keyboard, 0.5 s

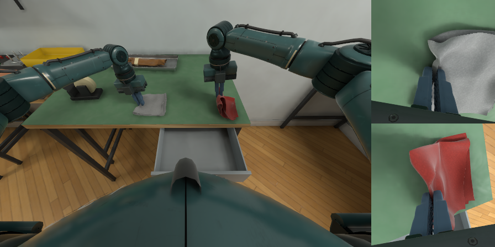R 138 338 445, 17 98 -3, 98 -18 -9, 4. L -203 398 459, 14 99 0, 99 -14 -6, 5. Base. Head 0 50. Camera 1233, 0 77 64, 100 0 0

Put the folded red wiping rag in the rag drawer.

R> d5 r8 s1
